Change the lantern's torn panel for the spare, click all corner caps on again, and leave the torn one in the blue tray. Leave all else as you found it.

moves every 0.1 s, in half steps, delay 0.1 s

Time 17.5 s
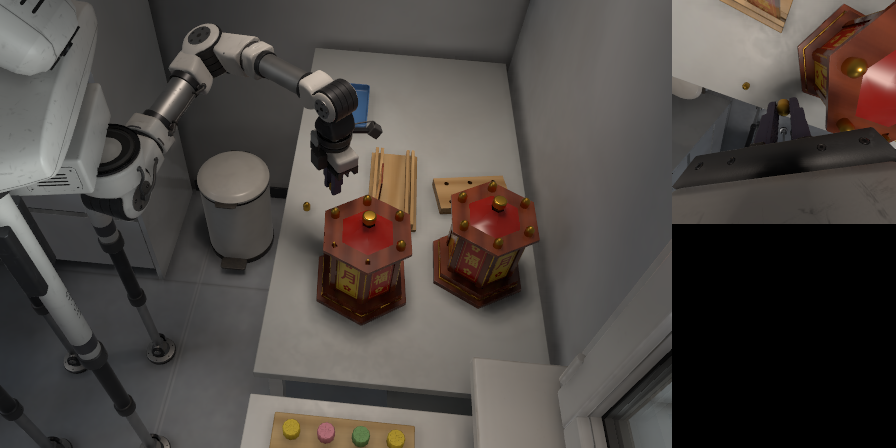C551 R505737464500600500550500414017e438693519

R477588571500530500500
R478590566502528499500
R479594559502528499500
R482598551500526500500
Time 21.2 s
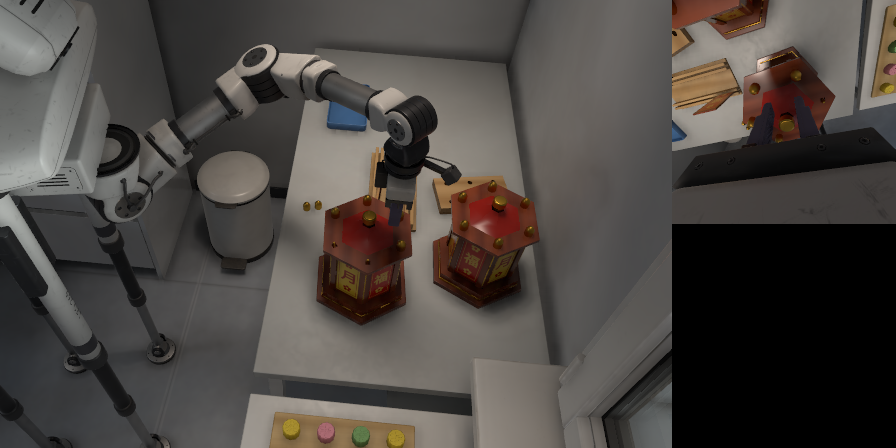C551 R534715428500600500489500401030e471682487

R519540475
R505532491
R500518500
hold
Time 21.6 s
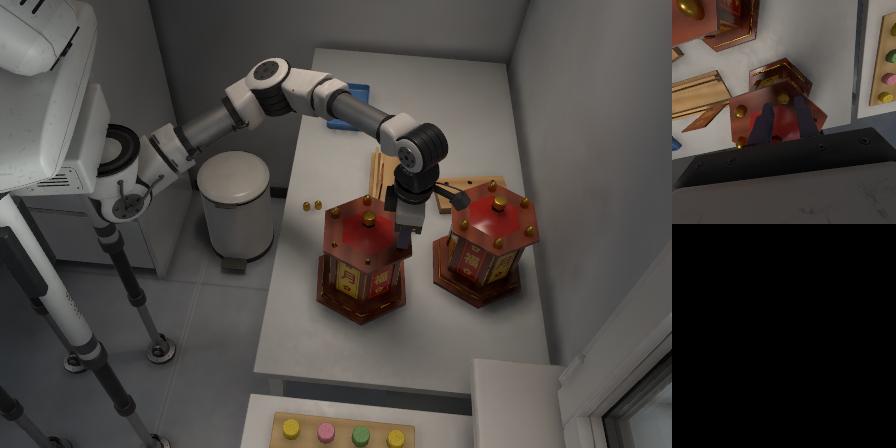C551 R539724421499600500488500401030e476686482

hold
hold
R501512502
R501526502500502500500
R501532502
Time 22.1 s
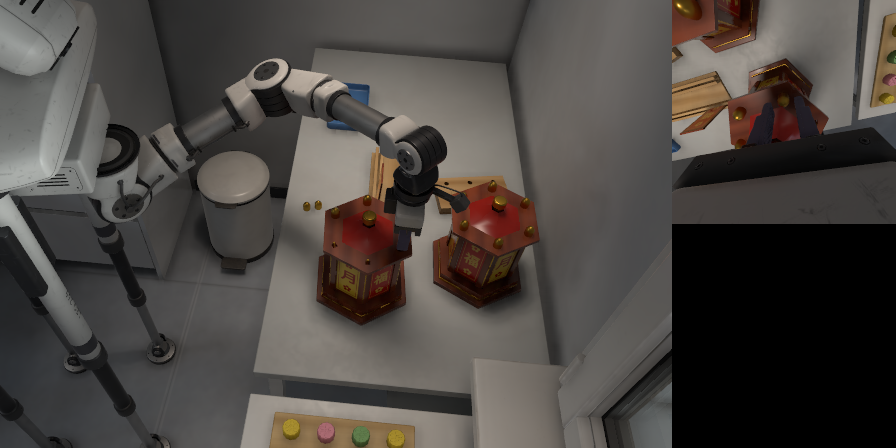C551 R539725421500600500488500401030e476686482

R500530500
R500524500
R500518500
hold
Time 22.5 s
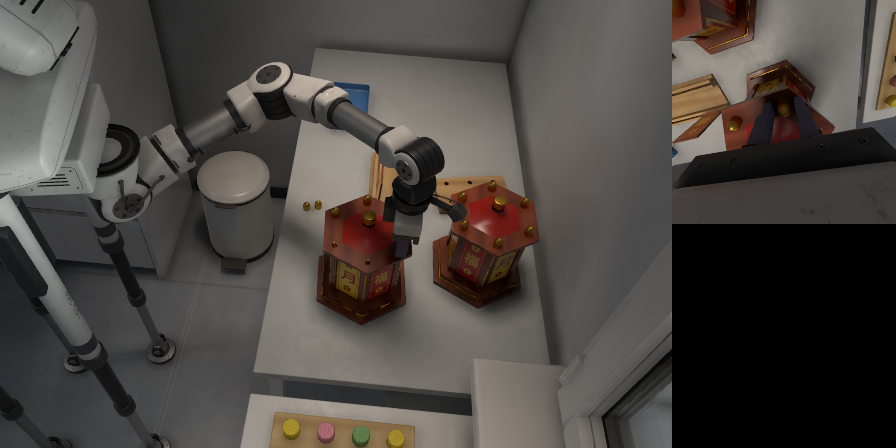C551 R539731421500600500487500401030e476689483

R498504501500500500470
hold
hold
R499504498
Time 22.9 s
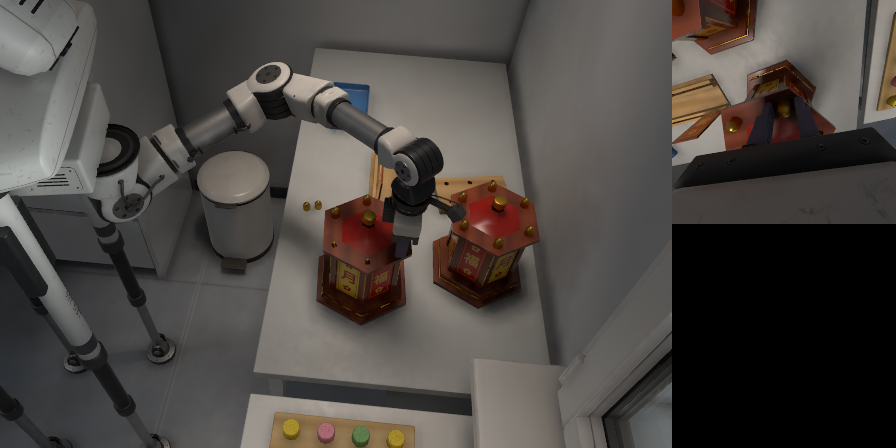C551 R539731422500600500487500401026e476690484

hold
hold
hold
hold
R500502500489500501500
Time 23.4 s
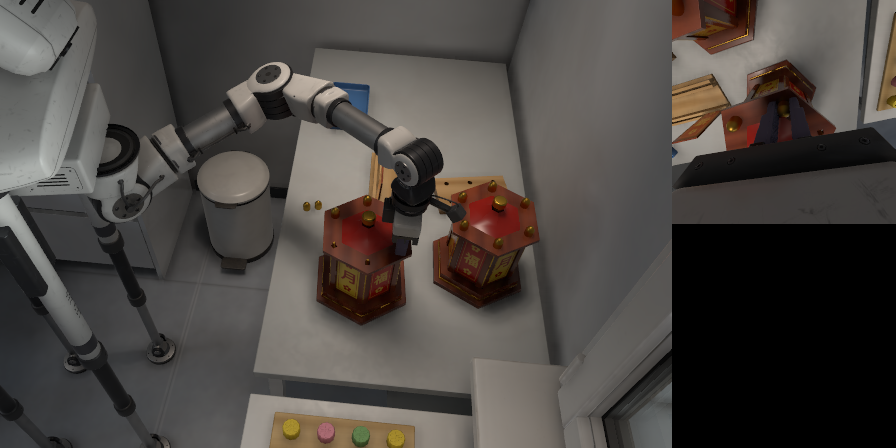C551 R539731421500600500487500401017e476690484

R500502500481500502500
R500500500478500504500
R500500500481500502500
R501496497498500501500
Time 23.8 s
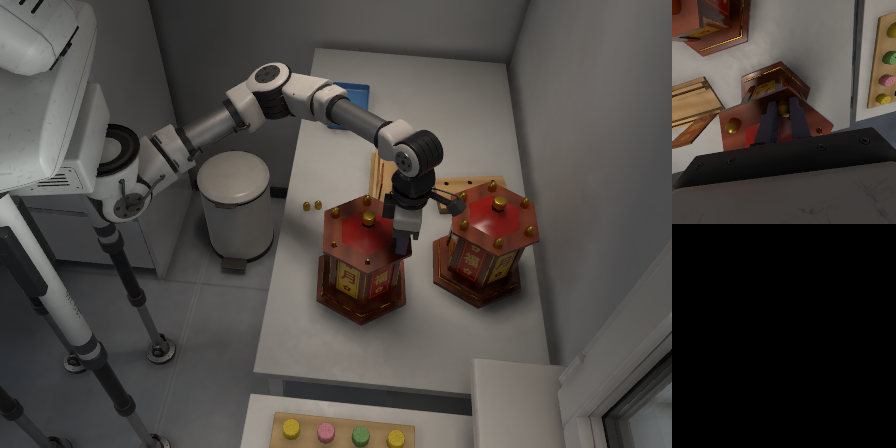C551 R539731421499600490487490401017e475693487

R501492497514500498500
R499492498521500497500
R498494501519500498500
hold
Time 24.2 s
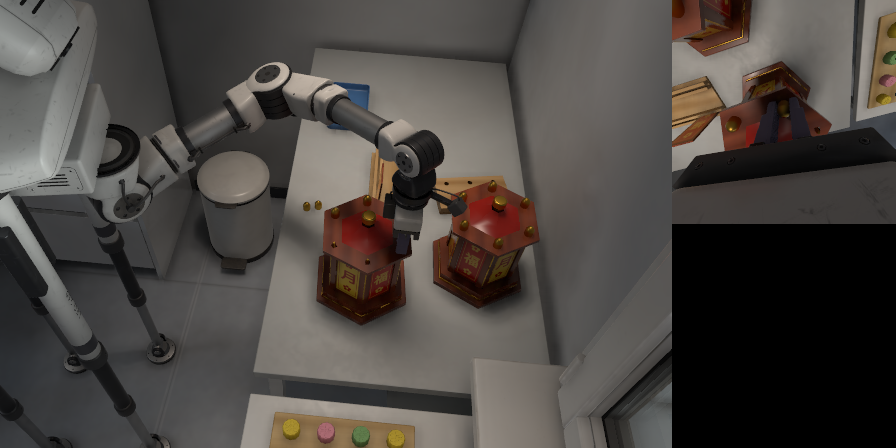C551 R539730421500600495487495401017e476690485

R501500502
hold
hold
hold
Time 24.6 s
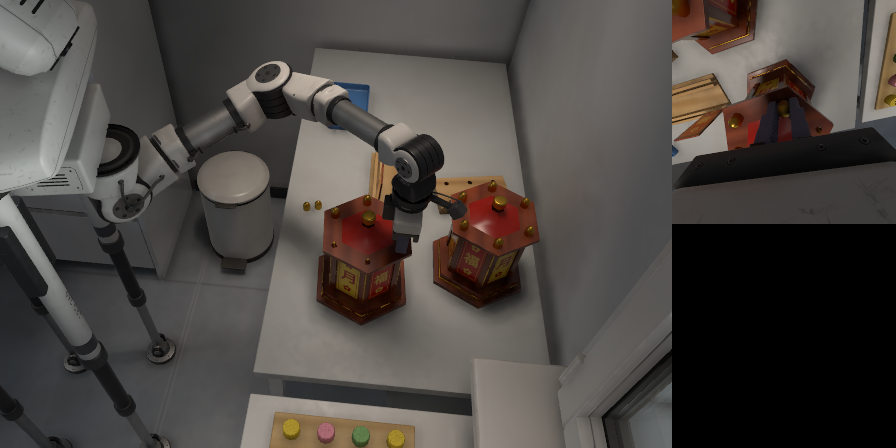C551 R539729421500600500487500401017e476689484

R500482500
R499462503
R494442512500496500500
R484434527500494500500
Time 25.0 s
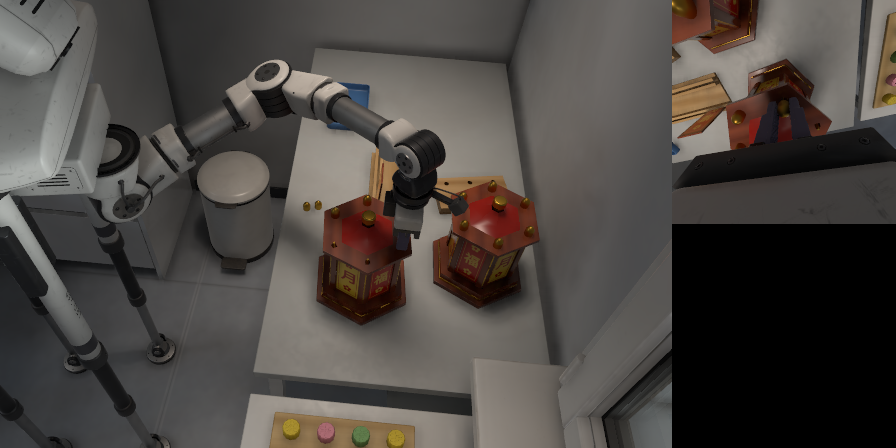C551 R539727422500600500487500401017e476687483

R471444556500492500500
R458466583500490500500e446478564
R451496597500490500500
R449514598501490502500
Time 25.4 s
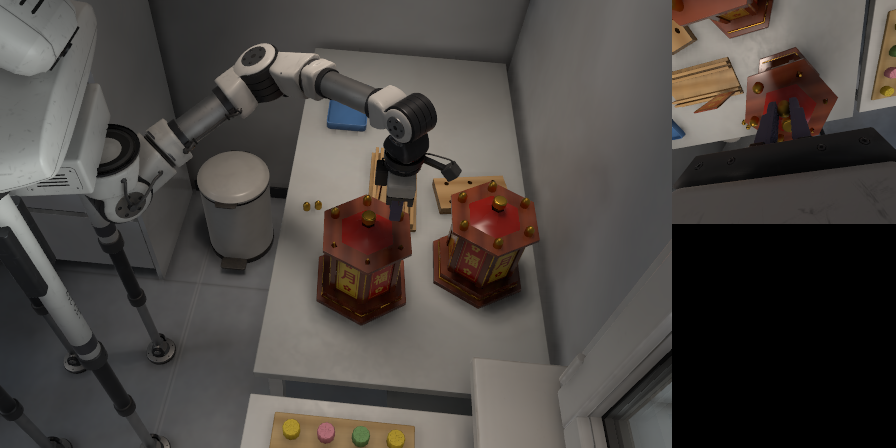C551 R535715430500600500492500400017e469682490

R450532595501490502500
R450542591500490500500
R453550587500490500500
R456556583501490502500
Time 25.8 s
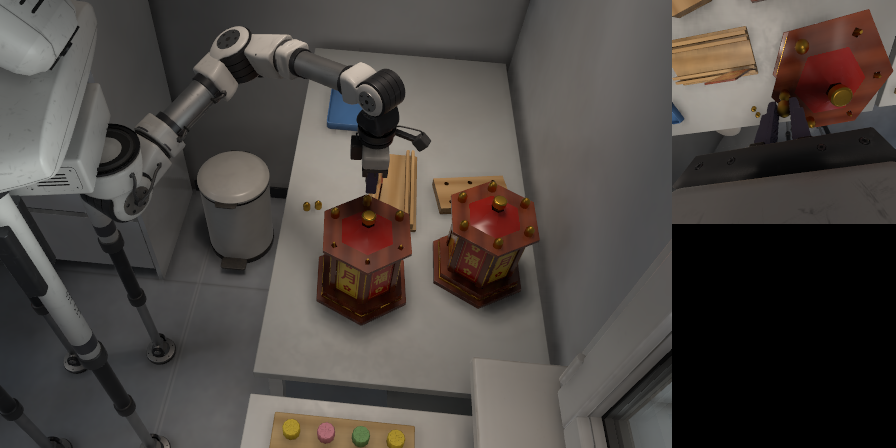C551 R523721452501600500500500400017e454685507

R459564580501490502500
R459570577500492500500
R463576571500492500500
R465582566500490500500
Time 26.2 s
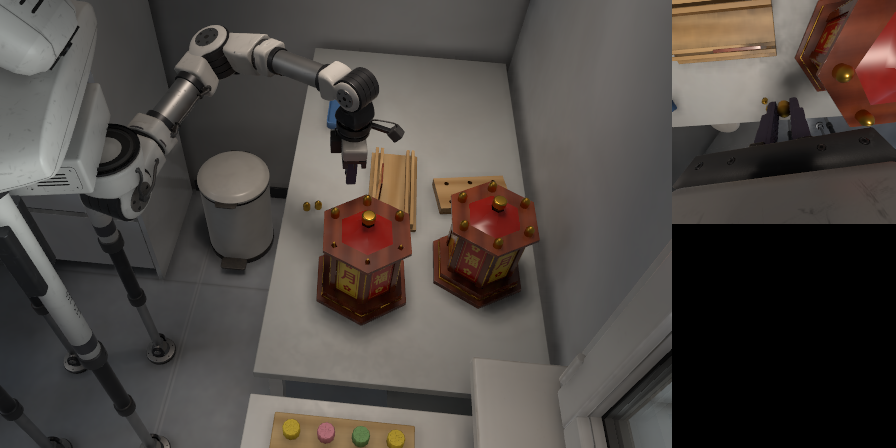C551 R514734469500600500507500400017e440693518

R470588557500490500500
R473594551500490500500
R480600541500490500500
R482602531500490500500
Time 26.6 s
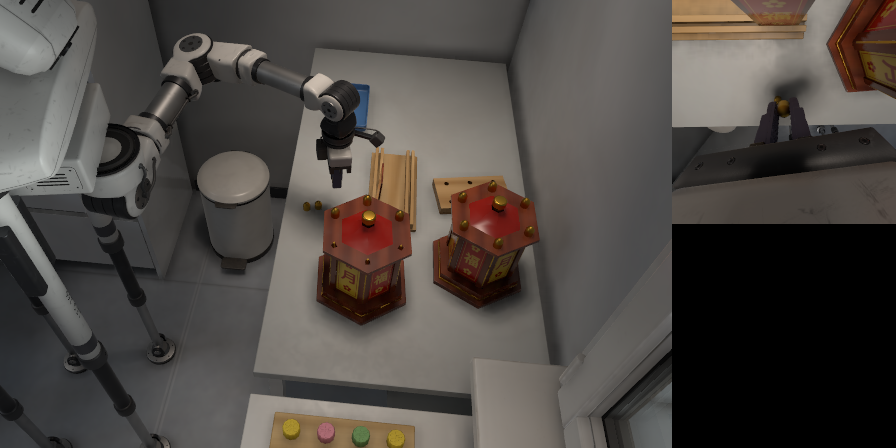C551 R507752482500600500514500401017e429703525

R489592519
R494578510500496500500
R499556503
R500536500
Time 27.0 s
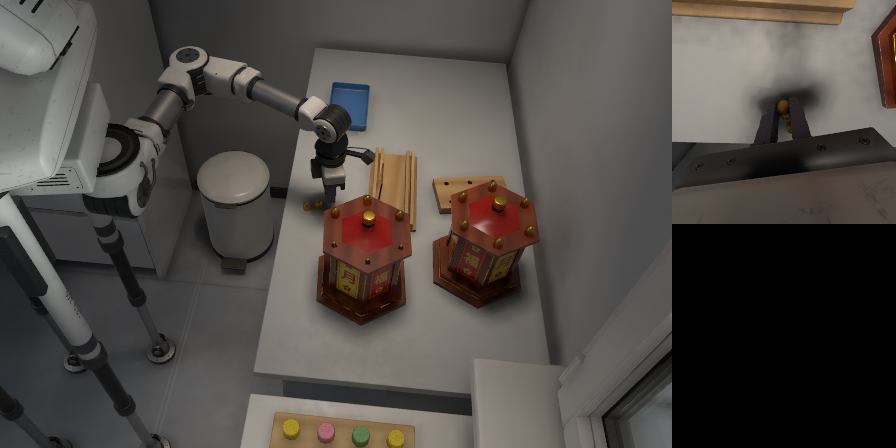C551 R505772487500600500519500402017e424713527

R500520500
R500512500500500500513
R500506500
hold
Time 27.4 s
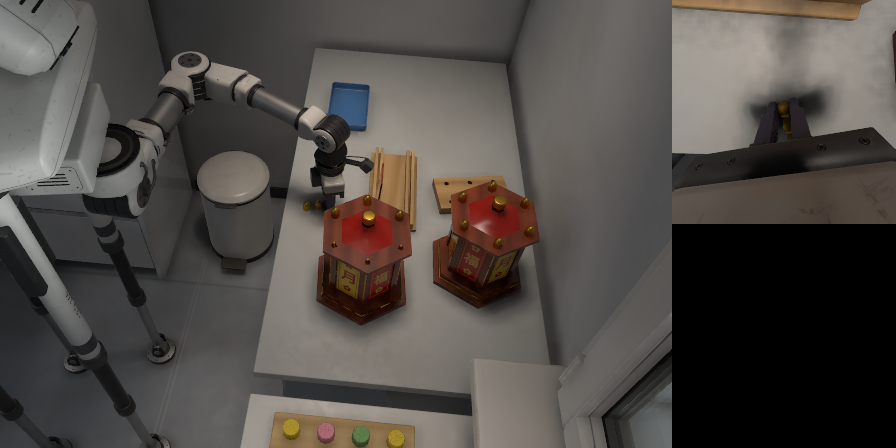C551 R504777487500600500520500402017e424716527

hold
hold
hold
hold
hold
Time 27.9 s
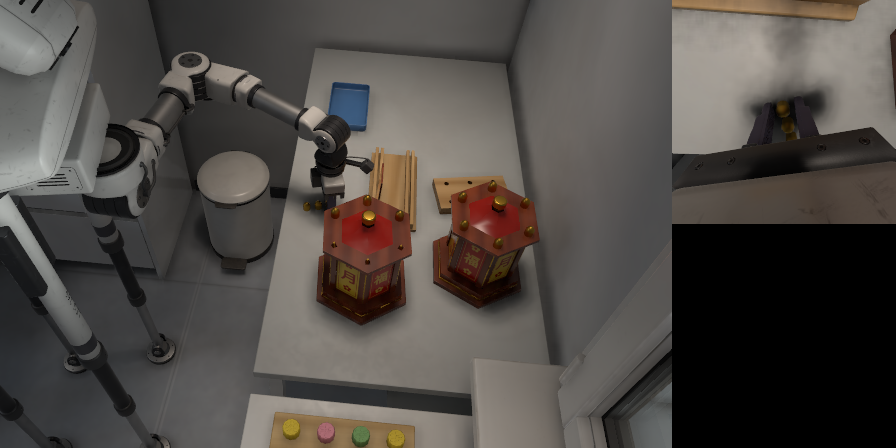C551 R505777486500600500520500402029e424716527

R500476504
R500448504
R502422499500498500500
R504410494500494500500
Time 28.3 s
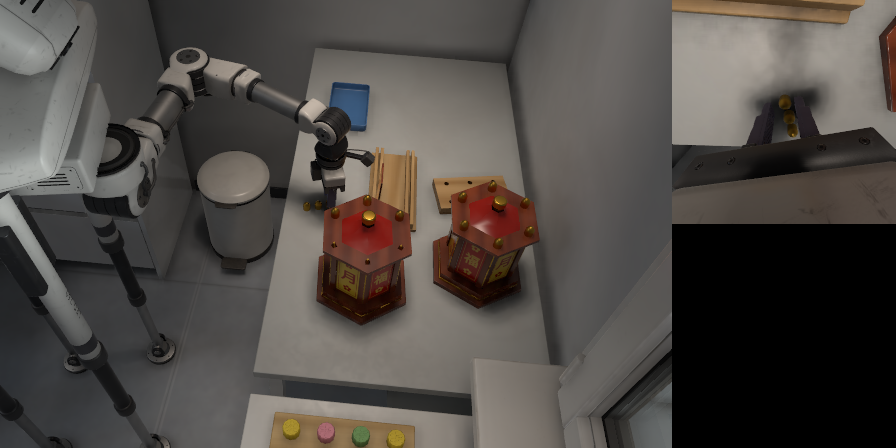C551 R505772487500600500520500402030e424713527

R509400487500490500500
R516396479500488500500
R525396468500488500500
R531400458501488502500
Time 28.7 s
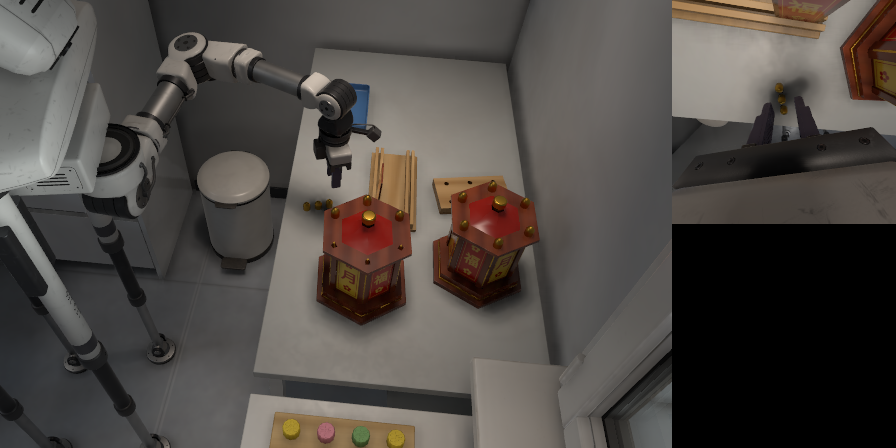C551 R507749483500600500527500404030e427702526

R540408450501488502500
R547418440500488500500
R553430430500488500500
R557438424500488500500
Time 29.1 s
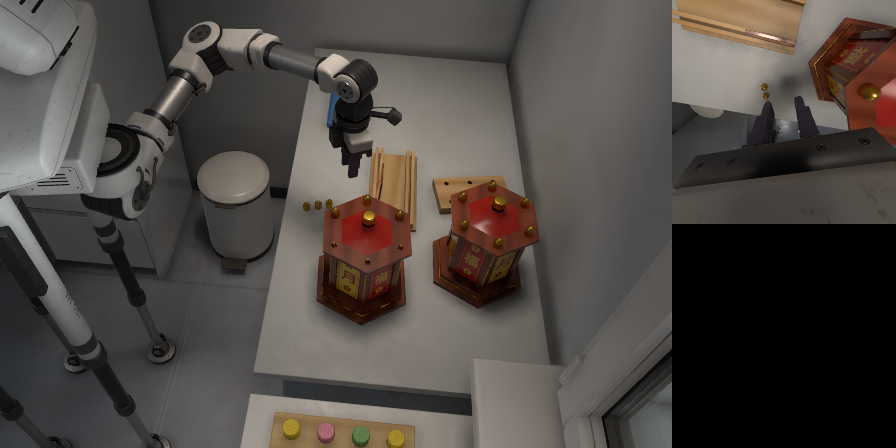C551 R516730472500600500535500406030e438691519

R561450420500490500500
R564460416500490500500
R567474412500488500500
R567484412500488500500
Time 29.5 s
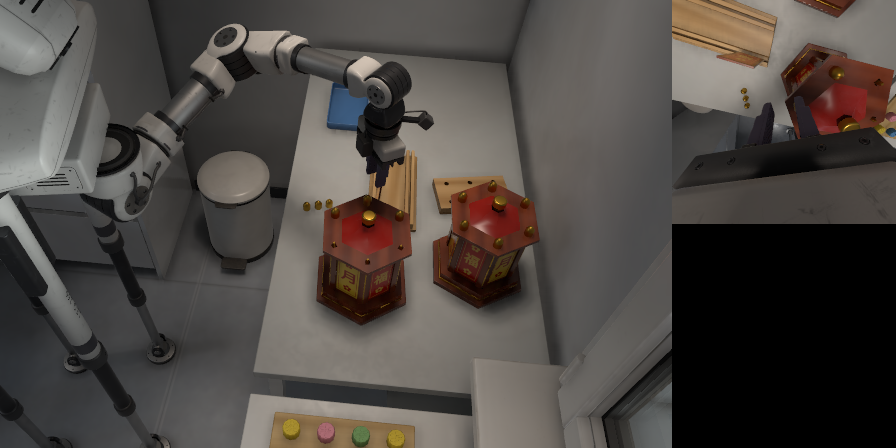C551 R529720455500600500543500410030e455684506

R557502424499492498500
R543516442499496498500
R523526469
R508526489
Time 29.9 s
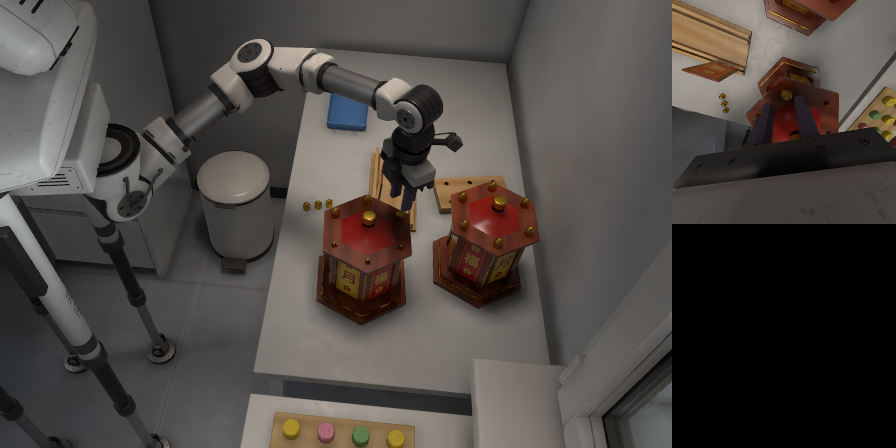C551 R539720441500600500547500412030e468683492

R500518500
hold
hold
hold
R497514504
